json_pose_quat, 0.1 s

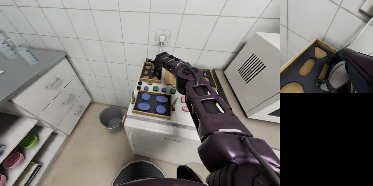R 734 -213 24, 9 23 -97, 93 -36 0, 25, tips 13 13 104, 13 65 105, 5 37 62, -8 34 55, -18 33 49. Base. Camera 128 -15 510, 63 -11 -77, -17 -99 0
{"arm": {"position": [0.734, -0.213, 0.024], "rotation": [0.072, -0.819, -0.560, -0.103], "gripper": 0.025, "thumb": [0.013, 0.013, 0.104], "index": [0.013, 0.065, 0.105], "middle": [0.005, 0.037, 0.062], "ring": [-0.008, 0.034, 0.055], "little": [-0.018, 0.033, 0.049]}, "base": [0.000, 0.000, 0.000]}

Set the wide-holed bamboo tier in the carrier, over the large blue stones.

{"arm": {"position": [0.733, -0.213, 0.036], "rotation": [0.073, -0.814, -0.567, -0.102], "gripper": 0.009, "thumb": [0.015, 0.037, 0.099], "index": [0.016, 0.043, 0.100], "middle": [0.005, 0.037, 0.059], "ring": [-0.008, 0.034, 0.052], "little": [-0.018, 0.033, 0.048]}}
